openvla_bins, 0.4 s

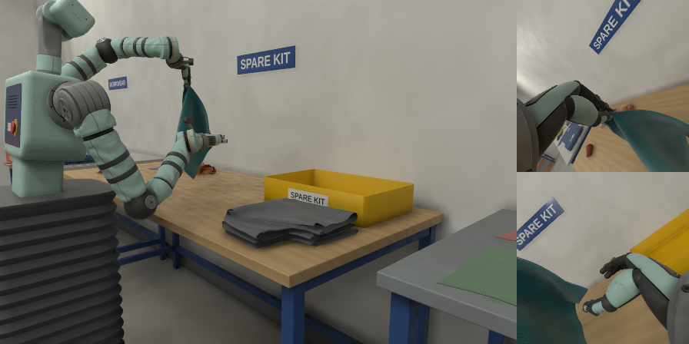R -178 -125 1443, -21 -5 98, 98 -4 21, 58, tips 13 4 105, 18 74 105, 4 74 105. L -283 -347 1501, 6 83 56, -12 56 -82, 0, tips 13 -36 104, 18 -41 105, 4 -40 106. Base. Camera 349, 0 -99 -16

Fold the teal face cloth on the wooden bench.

125 125 150 125 121 127 183 128 128 128 128 128 128 128 128 128 128 128 128 128 128 128 0 128 128 128 128 128 128 128 128 128 128 128 128
